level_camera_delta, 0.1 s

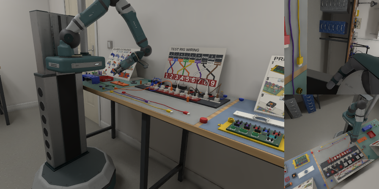R -158 178 1129, -65 65 39, -51 1 -86, 9, tips 15 30 125, 15 64 125, 6 44 74. Base. Camera 297, 1 27 96, 100 -3 0

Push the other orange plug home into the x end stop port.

R490537528500487501499t500500500i500500500m500500500 B500500500
